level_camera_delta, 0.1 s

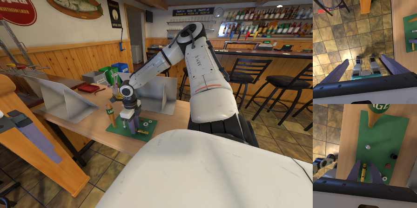R -123 459 414, 1 100 0, 29 -1 96, 34. L -262 237 64, 0 100 0, 41 0 91, 128. Base. Head -66 34. Camera 1393, 0 57 82, 100 0 0

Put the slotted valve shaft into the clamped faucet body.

R500507501500500500500 L500500500 B500500500 E500500
